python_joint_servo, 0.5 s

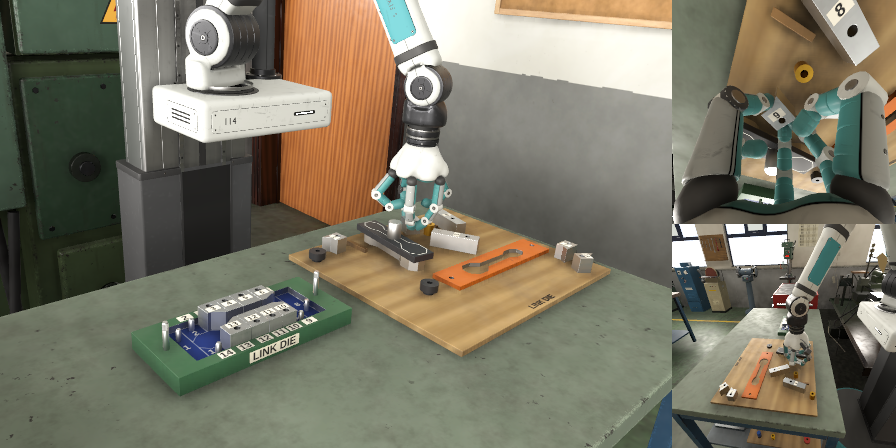R joints -21 29 122 0 29 49, 469 159 52, 0 0 -100, 89 -46 0, 21, tips 0 -31 147, 26 -8 108, 8 10 147, -6 10 146, -25 -9 108. Torso joints 741. Base. Camera 1150 -684 457, -68 64 -36, 67 74 6
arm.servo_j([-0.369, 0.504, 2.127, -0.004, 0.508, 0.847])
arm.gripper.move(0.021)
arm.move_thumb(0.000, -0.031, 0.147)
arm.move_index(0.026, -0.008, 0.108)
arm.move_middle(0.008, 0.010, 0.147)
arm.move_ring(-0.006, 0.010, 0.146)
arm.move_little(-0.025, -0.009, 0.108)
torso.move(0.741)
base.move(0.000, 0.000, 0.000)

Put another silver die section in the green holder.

arm.servo_j([-0.200, 0.375, 2.120, 0.001, 0.647, 0.645])
arm.gripper.move(0.006)
arm.move_thumb(0.000, -0.022, 0.143)
arm.move_index(0.026, -0.008, 0.109)
arm.move_middle(0.004, 0.004, 0.144)
arm.move_ring(-0.003, 0.003, 0.142)
